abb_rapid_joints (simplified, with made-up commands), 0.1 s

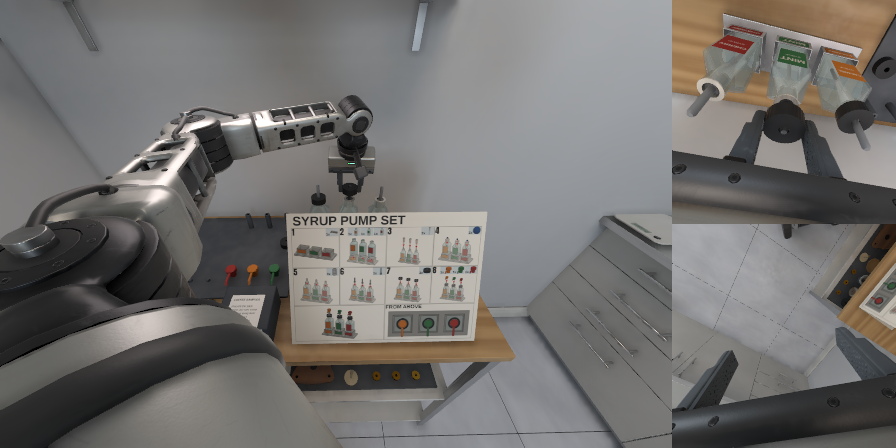R joints -18 131 40 103 -48 94 -145, 371 -284 432, 0 0 -100, 0 100 0, 110. L joints 87 62 -84 87 73 -86 66, 522 418 223, 22 19 -96, -66 75 0, 41. Torso joints 480. Base. Head 44 40. Camera 101 60 544, 55 54 -64, 70 -71 0
T_ROB_R: MoveAbsJ [-18.0,131.4,39.9,102.5,-48.5,94.4,-144.6], v10, fine, tool0;
T_ROB_R: g_MoveTo 110.0;
T_ROB_L: MoveAbsJ [86.9,62.3,-84.0,86.5,72.9,-86.2,65.6], v10, fine, tool0;
T_ROB_L: g_MoveTo 41.2;
Set_torso [480.1];
Set_base [0.0,0.0,0.0];
Set_head [44.4,39.6];

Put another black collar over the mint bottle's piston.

T_ROB_L: MoveAbsJ [84.9,62.3,-84.4,86.5,72.0,-83.9,66.2], v150, fine, tool0;
T_ROB_L: g_MoveTo 35.7;
Set_head [44.3,39.5];
